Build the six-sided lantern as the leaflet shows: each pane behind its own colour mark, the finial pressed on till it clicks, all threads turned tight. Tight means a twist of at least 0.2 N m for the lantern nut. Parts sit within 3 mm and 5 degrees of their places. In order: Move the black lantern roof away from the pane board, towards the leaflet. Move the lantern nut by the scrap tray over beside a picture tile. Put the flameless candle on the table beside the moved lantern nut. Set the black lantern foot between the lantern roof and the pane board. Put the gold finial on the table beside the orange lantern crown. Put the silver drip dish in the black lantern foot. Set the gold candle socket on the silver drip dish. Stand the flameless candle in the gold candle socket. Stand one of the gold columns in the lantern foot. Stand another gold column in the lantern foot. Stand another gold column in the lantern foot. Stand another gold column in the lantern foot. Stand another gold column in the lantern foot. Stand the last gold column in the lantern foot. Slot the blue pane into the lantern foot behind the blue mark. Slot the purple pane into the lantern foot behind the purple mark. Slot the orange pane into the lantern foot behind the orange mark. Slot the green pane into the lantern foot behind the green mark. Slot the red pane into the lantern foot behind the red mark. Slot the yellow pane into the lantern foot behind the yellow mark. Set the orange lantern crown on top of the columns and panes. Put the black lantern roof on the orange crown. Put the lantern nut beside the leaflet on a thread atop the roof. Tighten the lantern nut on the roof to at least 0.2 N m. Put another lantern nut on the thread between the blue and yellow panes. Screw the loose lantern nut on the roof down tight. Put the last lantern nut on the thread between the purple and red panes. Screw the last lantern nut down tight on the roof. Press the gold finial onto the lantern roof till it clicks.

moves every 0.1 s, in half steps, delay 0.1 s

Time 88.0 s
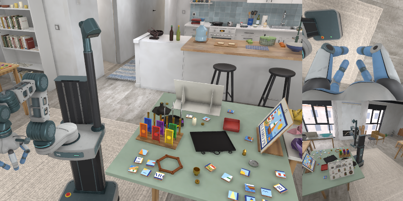C527 R350680443500600500425500434038t500472657i528500657m500529658r472500657e353610515

R501500499 B562504570
B564504572
B567505576
B569505579
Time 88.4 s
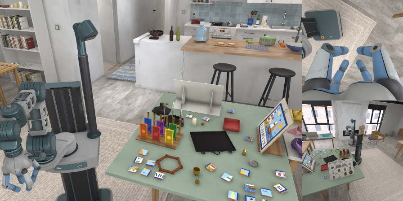C527 R379680414500600500442500419038t500472657i528500657m500529658r472500657e366610484

B570506579
B571506581
B572506581
B573506581
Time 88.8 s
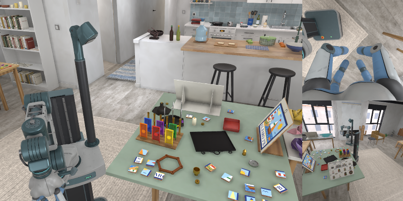C527 R418680390500600500464500407038t500472657i528500657m500529658r472500657e388610455

B574506582
B574506583
B573506583
B573506583
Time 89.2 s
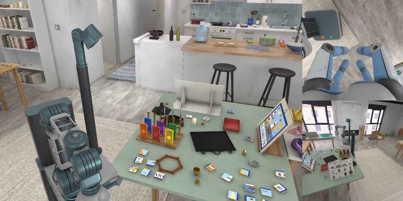C527 R464680376500600500489500401038t500472657i528500657m500529658r472500657e417610431

B572506582
B571506581
B570506579
B569506577
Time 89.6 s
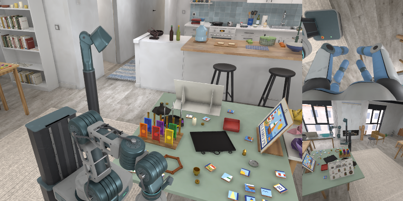C527 R510680375500600500515500401038t500472657i528500657m500529658r472500657e451610417

B567506575
B565505572
R499500502 B563505569
B561505566
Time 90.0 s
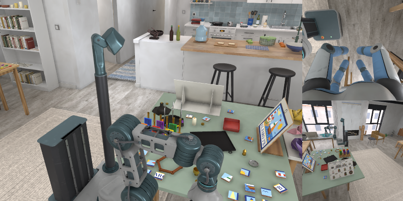C527 R551680384500600500538500407038t500472657i528500657m500529658r472500657e484610411

B558504563
B554504558
B551504556
B548503551
